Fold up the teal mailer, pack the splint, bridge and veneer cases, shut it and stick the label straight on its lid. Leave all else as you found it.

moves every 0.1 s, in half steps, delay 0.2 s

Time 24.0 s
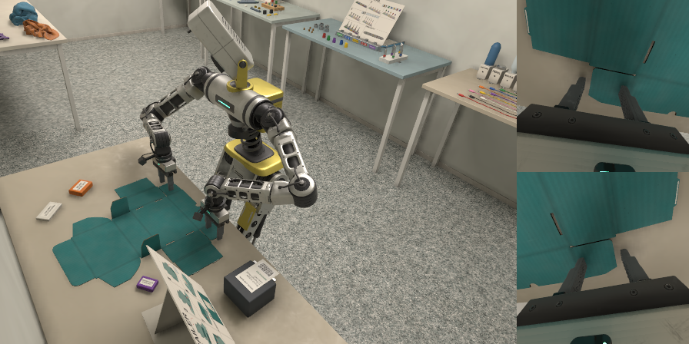C536 R422756570503600497436504577060e396713639 L476756505497600504436495577059e546687487

hold
hold
R510504492 L493504509
R517498484499500498500 L485498517503500501500
R515484485495500493500 L485484517507500506500
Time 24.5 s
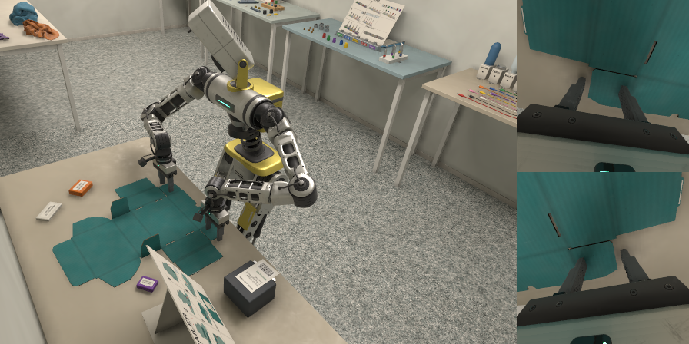C536 R422756570502600497436504577060e396713638 L476756505497600503436496577059e546687487

R506468493491500493500 L492468508509500507500
R509458490488500492500 L491458510510502509500
R509464490490500491500 L492464512510502509500
R500488500490498491500 L501488502510500509500
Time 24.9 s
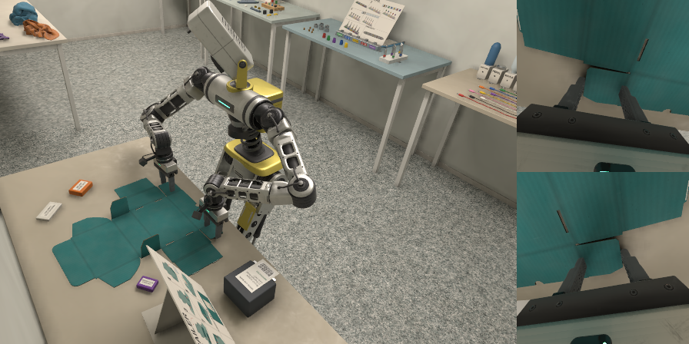C536 R424752568505600493436509577061e396713638 L474752507495600507436491576060e547686487

R491512510491498493500 L509514490510500509500
R491526510492500492500 L509528490509500507500
R497528503492500492500 L503528497508500508500
R503518497491500493500 L495516504508500508500
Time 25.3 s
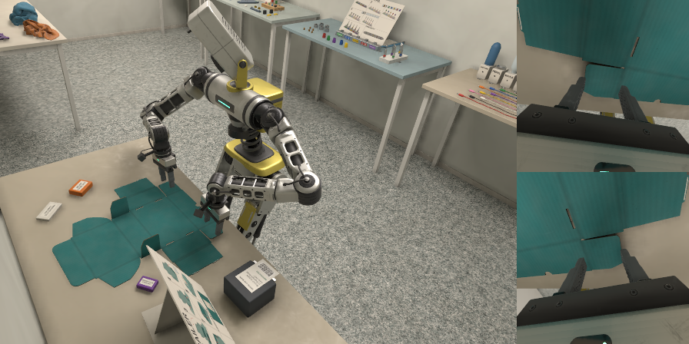C536 R423751568511599487437517575060e396713644 L475751506489598514437483576059e551684488

R505502491491500493500 L492498508510500509500
R504498494493500494500 L491478510513500510500
L487462516514500512500
L476456530510500509500
